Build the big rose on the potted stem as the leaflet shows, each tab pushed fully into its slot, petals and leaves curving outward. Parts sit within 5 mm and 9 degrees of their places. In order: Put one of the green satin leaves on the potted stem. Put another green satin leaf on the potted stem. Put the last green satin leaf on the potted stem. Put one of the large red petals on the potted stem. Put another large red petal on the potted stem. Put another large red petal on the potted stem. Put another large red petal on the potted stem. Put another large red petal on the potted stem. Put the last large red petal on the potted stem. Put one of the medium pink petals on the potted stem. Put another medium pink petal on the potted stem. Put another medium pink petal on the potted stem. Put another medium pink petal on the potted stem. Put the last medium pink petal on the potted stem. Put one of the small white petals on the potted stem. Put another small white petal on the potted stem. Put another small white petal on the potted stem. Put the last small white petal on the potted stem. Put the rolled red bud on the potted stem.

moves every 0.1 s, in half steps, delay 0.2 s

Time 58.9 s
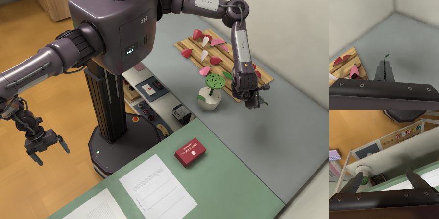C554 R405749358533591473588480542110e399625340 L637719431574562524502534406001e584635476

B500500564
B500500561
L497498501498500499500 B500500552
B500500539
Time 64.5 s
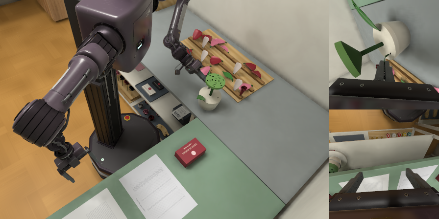C554 R438749346539591485571481567110e437624327 L579738473575551458481577560001e542656560

hold
L496504502
L496510502499498502500
L497512501
L497510501
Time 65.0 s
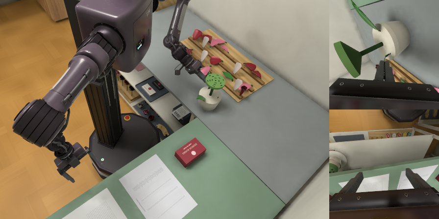C554 R438749346539591485571481567110e437624327 L578738473575552458481577560001e542656560

L499508502
hold
hold
L499506502
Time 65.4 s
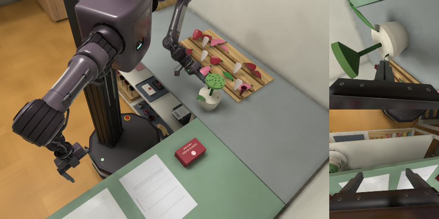C554 R438749346539591485571481567110e437624327 L578739473575551458480578559001e542658559

L499508502
L499510502
L499514502
hold
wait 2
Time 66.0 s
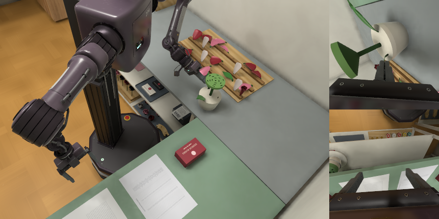C554 R437749346539591485571481567110e437624327 L578740473576550458481578559001e542658559

L499508502502498504500
L497506501502496504500
L498504499501492503500
L497502501502490501500
L496502502502490501500
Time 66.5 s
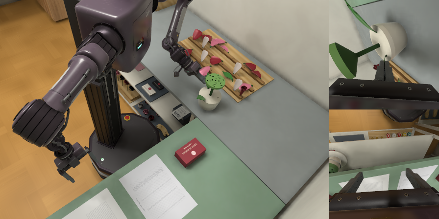C554 R438749346539591485571481567110e437624327 L578741473576551459479578559001e543659558

L496502502500490500500
L496504502
hold
hold
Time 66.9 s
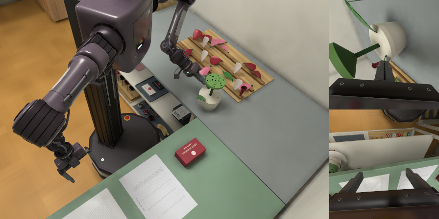C554 R438749346539591485571481567110e437624327 L578741473578552465475577558001e543663555

L498506503
L498510503
hold
L499508502
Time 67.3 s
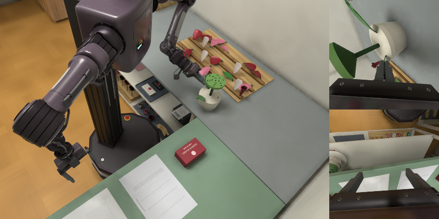C554 R438749346539591485571481567110e437624327 L577742473579551465475578557002e543664555

hold
hold
L498504503
L496500502501500503516
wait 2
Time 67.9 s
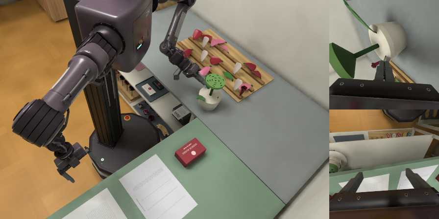C554 R438749346539591485571481567110e437624327 L577742473579551466475578557002e543664555

hold
hold
L499498502
L498496503
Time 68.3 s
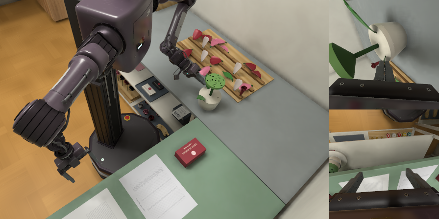C554 R438749346539591485571481567110e437624327 L577742473579552466474578558010e543664555

L486488508
L472478516500500500482
L464456525501500503500
L469442533501500505500
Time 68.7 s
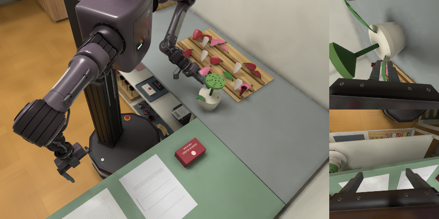C554 R438749346539591485571481567110e437624327 L576741473578552466474577558018e543664556

L493452540503504511500
L518468545505508519500
L529478549506508525500
L536494549506508525500
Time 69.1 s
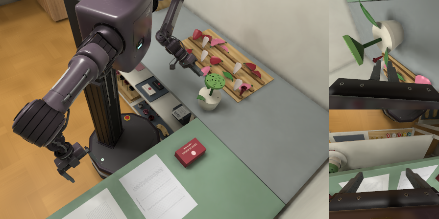C554 R438749346539591485571481567110e437624327 L571731480575556466471575559008e537652565

L544512547506508525500
L553522547508506526500
L566532550509508528500
L576544552509510533500
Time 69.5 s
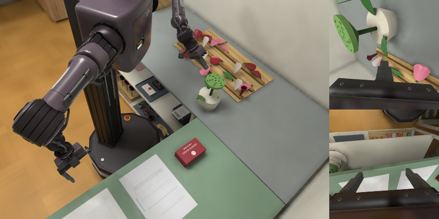C554 R438749346539591485571481567110e437624327 L579730490562570465462566565000e524633574

L581552552510510534500
L580554549510510534500
L578558545510508531500
L574562541509508528500
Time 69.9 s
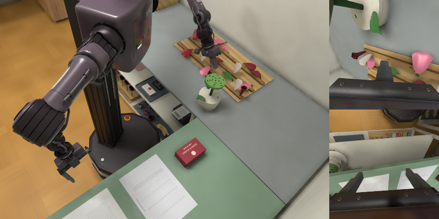C554 R438749346539591485571481567110e437624327 L596739501542585467453551572000e529636572

L556558531508506521500
L537548519506504513500
L516530512503502506500
hold
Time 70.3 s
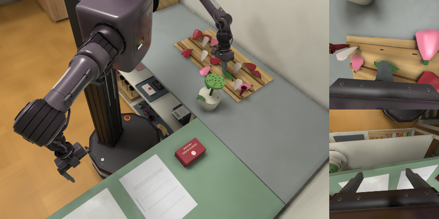C554 R438749346539591485571481567110e437624327 L611751508523593471449537577000e545644561

hold
L499498502
L500500500501500498530
L504498498505514496500
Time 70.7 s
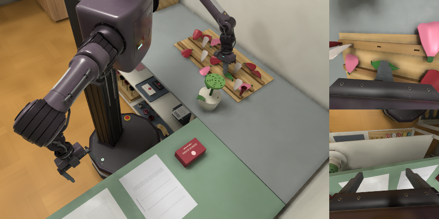C554 R438749346539591485571481567110e437625327 L615756510518594472448533579000e548647558

L506496497510530494500
L510494494517544491500
L511494493520552489500e528492477
L512494491520556489500
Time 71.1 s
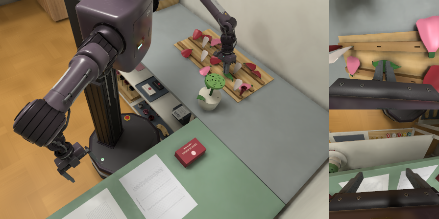C554 R438749346539591485571481567110e437625327 L616756510517595474458531585013e549647557

L513492494520558489500
L511494493520558489500
L512494491521558487500
L514494492521558487500
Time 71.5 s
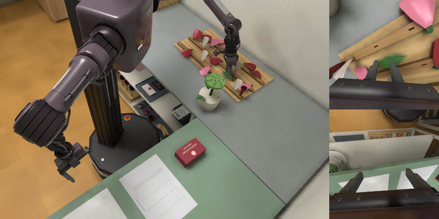C554 R438749346539591485571481567110e437625327 L619755508516597482501518598030e554645553

L515494490520558489500
L516496493520556489500
L514496492520554489500e517490480
L513498494518546490500e517490480
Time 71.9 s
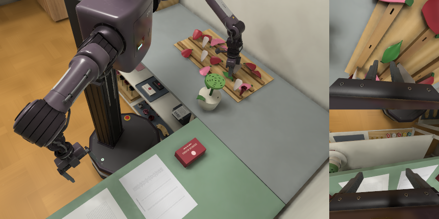C554 R438749346539591485571481567110e437625327 L622754506519598489545501589030e558644548

L508500493512536491500
L504502498507520495500
L500500500
hold
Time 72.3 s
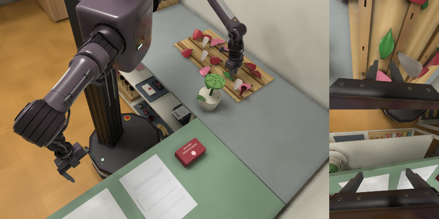C554 R438749346539591485571481567110e437625327 L625754504524597494573486567030e560642545

hold
L497516501
L498530499
L500532500
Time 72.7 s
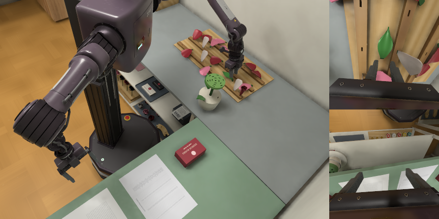C554 R438749346539591485571481567110e437625327 L626754504524597495575485565030e561643545

L502526501
L502520501
L502512501
L500506500
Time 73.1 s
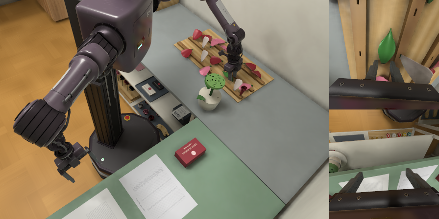C554 R438749346539591485571481567110e437625327 L626761504524597495575485565030e562646542

hold
hold
L497498501500500500482
hold
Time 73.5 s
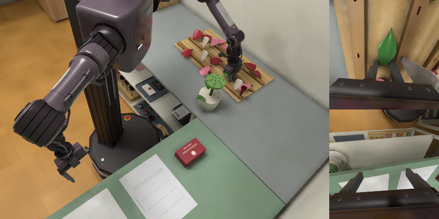C554 R438749346539591485571481567110e437625327 L626763503524597495575485565030e562647541

hold
hold
L499496502
L499486502
L500474500
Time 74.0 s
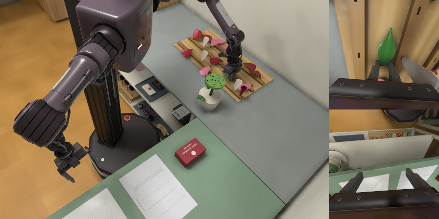C554 R438749346539591485571481567110e437625327 L626763503524597495575485565021e562647541

L500464500500500500490
L497462501
L496474502
L497492501500500500504
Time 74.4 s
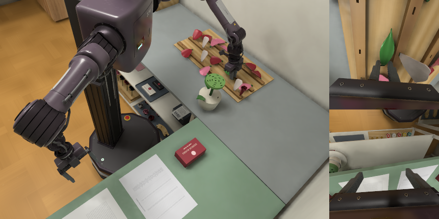C554 R438749346539591485571481567110e437625327 L626758503524597495575485565018e561645543

hold
hold
L499498502
hold
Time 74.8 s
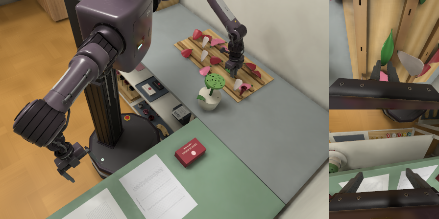C554 R438749346539591485571481567110e437625327 L626755503524597495575485565015e561644544

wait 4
L498498499
hold
hold
L500500500
hold
L496494502500500500505
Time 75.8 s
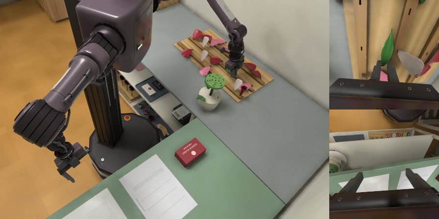C554 R438749346539591485571481567110e437625327 L626754503524597495575485565015e561644544

L486466504501498498500e494480515
L474438505500498496500e479466536
L446428505502498492500
L421432505504498486500
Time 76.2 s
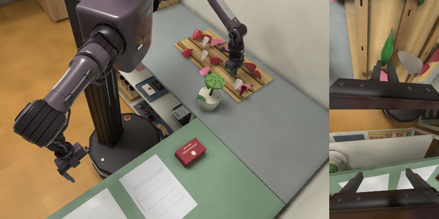C554 R438749346539591485571481567110e437625327 L625752503525597496574484565015e560642546

L404450497504496481500
L397470491505494480500
L393490481507494476500
L395506473506494474500
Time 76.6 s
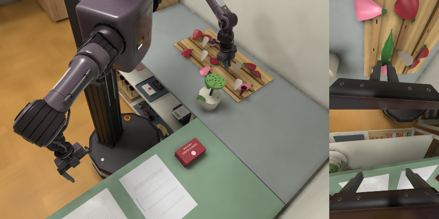C554 R438749346539591485571481567110e437625327 L610737504535594498570475566014e548636560

L399518467506494474500
L403528460506494474500e534526474
L411538450505494471500e562538441
L424546448505494471500e583552405
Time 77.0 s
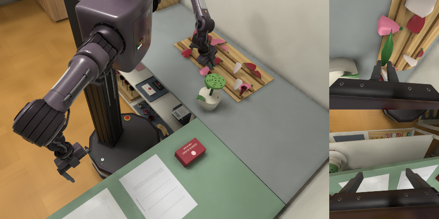C554 R438749346539591485571481567110e437624327 L587738499552585505561459568014e543639564

L442554448505494475500e576574389
L463558448505496480500e550586395
L480554463503498488500e521566424
L494544483e510536455
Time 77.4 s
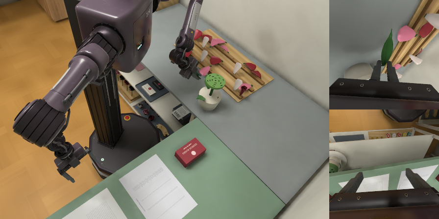C554 R438749346539591485571481567110e438624327 L570748487568572511547445569014e559651545

L500532496e504516477
L501522503500500500500e503510488
L501510503e501504494
hold
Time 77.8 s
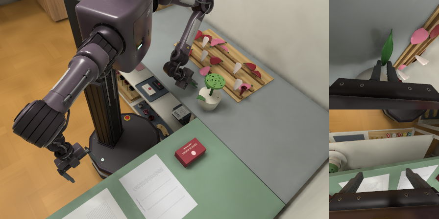C554 R438749346539591485571481567110e437625327 L567758482572568512543441568014e561661533

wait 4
L500500504
hold
hold
hold
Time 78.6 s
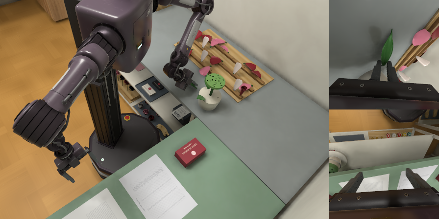C554 R438749346539591485571481567110e437625327 L568760482572568513543441568014e562662532

L499500502500500500525
hold
hold
hold
hold
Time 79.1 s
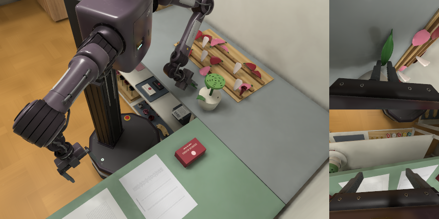C554 R438749346539591485571481567110e437625327 L568760482572568513543441568022e562662532

hold
L493492500
L478478499
L469478505492502514500
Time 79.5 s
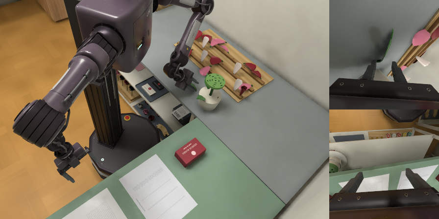C554 R438749346539591485571481567110e437625327 L567760482572568513543441568039e562662532

L467494518482504536500
L468506527475506550485e468428590
L464510530470508559500e431436615
L466508526470506555500e416456608
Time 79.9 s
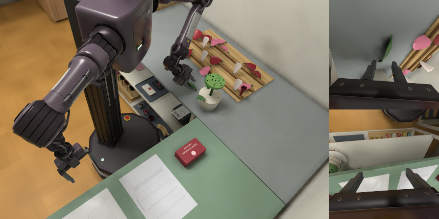C554 R438749346539591485571480567110e437625327 L561757484559581505554456572039e560656539

L472506523477506544500e430472573
L484502516486504529500e460482537
L493500508495502513500
L500500500
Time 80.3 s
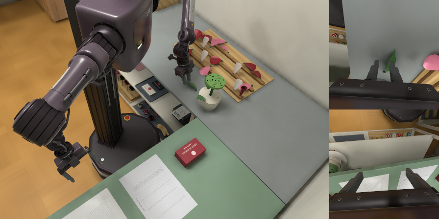C554 R438749346539591484571481567110e437625327 L555759489526596486567492573024e546645561

hold
hold
hold
hold
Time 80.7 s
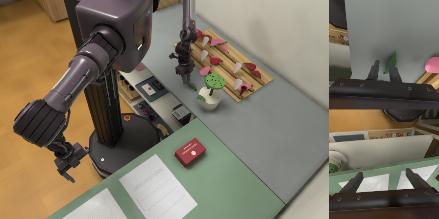C554 R438749346539591485571481567110e438624327 L555759489522596485568496573024e544644562

hold
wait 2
R499498502
R499492502e500492500 L499492502e499492502
R499480502e500480500 L499480502e499480502
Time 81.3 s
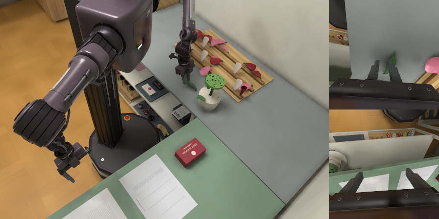C554 R438749346539591485571481567110e437625327 L555759490522596485568495573024e544644562

R497466501e500466500 L499466502e500466500
R497456501e500456500 L499456502e499456502
R499446502e504448500 L499446502e496452502
R499446502e507450500 L499446502e495452504
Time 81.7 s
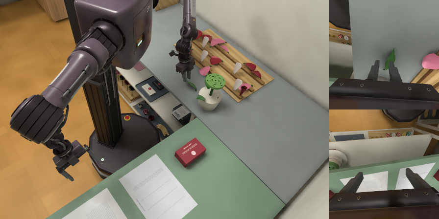C554 R438743346539591485571481567110e438620327 L555753490522596485568495573024e544640562

R499450502e504452500 L499450502e499454502
R499460502e500460500 L497460501e501460498
R500460500e500462500 L498462499e501462498
R497458501e500456500 L497458501e501458498
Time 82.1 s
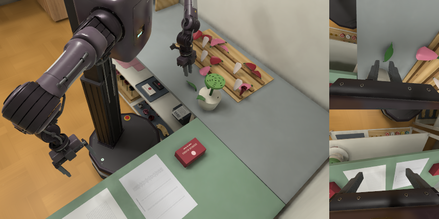C554 R438732346539591485571481567110e439609327 L555742490522596485568495573024e543629563

R499458502e497456501 L499458502e501456498
R499458502e500458500 L499458502e501456498
R499456502e500456500 L499456502e501456498
R499464502e495460501 L500464500e505460496
